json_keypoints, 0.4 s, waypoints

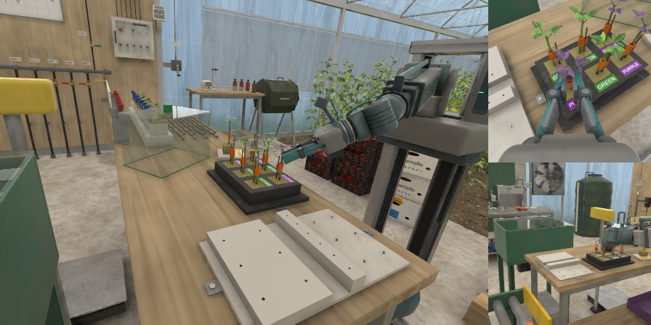R 705 73 974, 75 -44 -49, -50 -86 0, 8. Camera 1099 542 1174, -46 -81 -35, -88 47 7
{"arm": {"points": [614.9, 125.5, 1033.2, 712.1, 85.1, 973.9, 698.2, 61.2, 973.8]}}

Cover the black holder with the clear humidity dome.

{"arm": {"points": [604.3, 131.4, 1037.2, 702.9, 93.2, 977.9, 686.3, 64.7, 977.9]}}
